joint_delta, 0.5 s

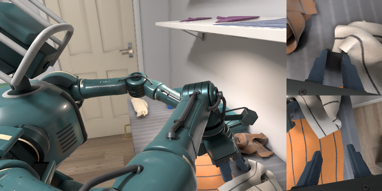R joints 113 44 -102 102 92 -80 58, 516 -191 146, 32 1 -95, 0 -100 -1, 44. L joints 94 -5 -113 47 87 -47 41, 672 -70 16, 53 -20 -82, -34 -94 0, 26. Torso joints 267. Base. Camera 305 -514 498, 9 92 -39, 99 -13 -7

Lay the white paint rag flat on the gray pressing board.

L471458524393524493422500 B500500500
